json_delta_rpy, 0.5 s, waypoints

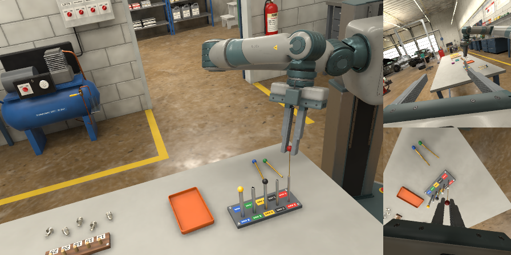R 450 -540 201, 23 -22 -95, 68 73 0, 15. L 542 36 290, 19 -98 -7, -97 -18 -15, 128. Camera 1068 -781 664, -87 0 -50, 8 99 -15

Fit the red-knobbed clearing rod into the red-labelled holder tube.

{"right": {"position": {"x": 0.5, "y": -0.4, "z": -31.7}, "grip": 0.08}, "left": {"rotation": {"roll": -0.1, "pitch": -0.1, "yaw": 0.0}}}
